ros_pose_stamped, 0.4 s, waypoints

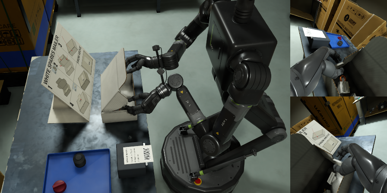R 447 -152 869, 86 30 -41, 29 -95 -7, 25, tips 15 28 124, 24 71 124, 6 65 125, -10 41 62, -22 40 57. L 447 69 869, 86 -30 -40, -30 -95 7, 25, tips 15 -29 124, 24 -68 125, 6 -68 125, -10 -41 64, -21 -40 57. Base. Camera 467 879 1852, -7 -65 -76, -99 10 0
right_pose: {position: {x: 0.4466, y: -0.1519, z: 0.8688}, orientation: {x: -0.832, y: -0.104, z: -0.533, w: 0.112}}
right_gripper: {position: 0.0249}
right_thumb: {thumb_x: 0.0154, thumb_y: 0.0280, thumb_z: 0.1238}
right_index: {index_x: 0.0239, index_y: 0.0705, index_z: 0.1243}
right_middle: {middle_x: 0.0064, middle_y: 0.0652, middle_z: 0.1250}
right_ring: {ring_x: -0.0100, ring_y: 0.0412, ring_z: 0.0624}
right_little: {little_x: -0.0220, little_y: 0.0399, little_z: 0.0568}
left_pose: {position: {x: 0.4471, y: 0.0694, z: 0.8686}, orientation: {x: 0.831, y: -0.105, z: 0.535, w: 0.112}}
left_gripper: {position: 0.0248}
left_thumb: {thumb_x: 0.0154, thumb_y: -0.0286, thumb_z: 0.1242}
left_index: {index_x: 0.0236, index_y: -0.0684, index_z: 0.1250}
left_middle: {middle_x: 0.0064, middle_y: -0.0685, middle_z: 0.1251}
left_ring: {ring_x: -0.0096, ring_y: -0.0408, ring_z: 0.0636}
left_little: {little_x: -0.0215, little_y: -0.0398, little_z: 0.0573}
base: {forward: 0.0000, left: 0.0000, turn_left: 0.000}

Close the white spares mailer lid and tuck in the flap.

right_pose: {position: {x: 0.4289, y: -0.1733, z: 0.8845}, orientation: {x: -0.834, y: -0.149, z: -0.519, w: 0.118}}
right_gripper: {position: 0.0599}
right_thumb: {thumb_x: 0.0153, thumb_y: 0.0066, thumb_z: 0.1239}
right_index: {index_x: 0.0241, index_y: 0.0868, index_z: 0.1250}
right_middle: {middle_x: 0.0063, middle_y: 0.0870, middle_z: 0.1251}
right_ring: {ring_x: -0.0100, ring_y: 0.0411, ring_z: 0.0651}
right_little: {little_x: -0.0215, little_y: 0.0396, little_z: 0.0581}
left_pose: {position: {x: 0.4024, y: 0.0706, z: 0.9115}, orientation: {x: 0.831, y: -0.106, z: 0.535, w: 0.112}}
left_gripper: {position: 0.0252}
left_thumb: {thumb_x: 0.0149, thumb_y: -0.0268, thumb_z: 0.1242}
left_index: {index_x: 0.0236, index_y: -0.0668, index_z: 0.1253}
left_middle: {middle_x: 0.0065, middle_y: -0.0676, middle_z: 0.1253}
left_ring: {ring_x: -0.0096, ring_y: -0.0406, ring_z: 0.0658}
left_little: {little_x: -0.0212, little_y: -0.0396, little_z: 0.0588}
